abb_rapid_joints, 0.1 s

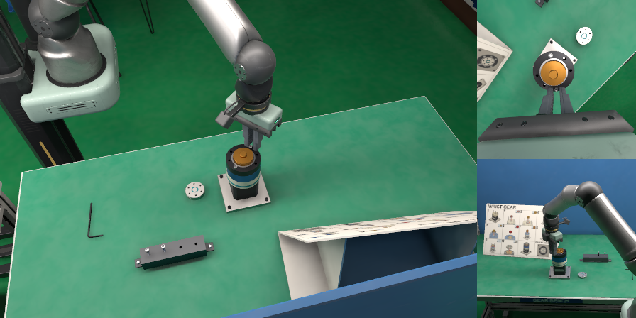R joints 29 40 -25 88 19 56 79, 442 -411 145, 0 0 -100, -66 75 0, 12. Torso joints 523. Camera 291 -962 827, 13 60 -79, 97 -23 -2
MoveAbsJ [28.6,40.2,-25.2,88.4,19.4,55.9,79.2], vmax, fine, tool0;
g_MoveTo 12.1;
Set_torso [522.7];

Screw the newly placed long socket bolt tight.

MoveAbsJ [32.7,38.6,-18.9,89.2,14.3,54.7,55.2], vmax, fine, tool0;
